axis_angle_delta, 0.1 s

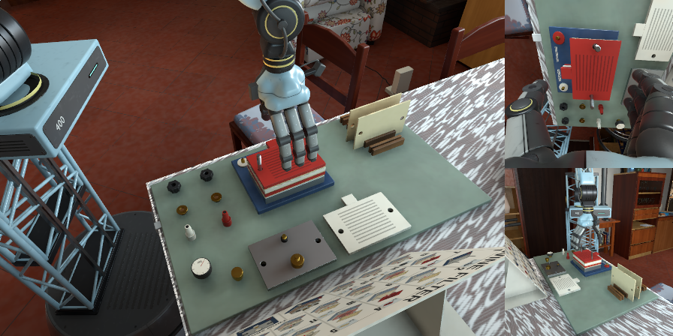R 632 -5 176, 0 0 -100, 41 -91 0, 149, tips 0 -87 176, 30 84 178, 0 85 178, -30 84 178. Base. Camera 630 -607 709, -9 68 -73, 100 3 -9

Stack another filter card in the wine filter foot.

position: 2.0 1.0 0.0; gripper: 14.0; thumb: 0.0 0.6 0.0; index: 0.0 -0.6 0.0; middle: 0.0 -0.5 0.0; ring: 0.0 -0.5 0.0
base: 0.0 0.0 0.0
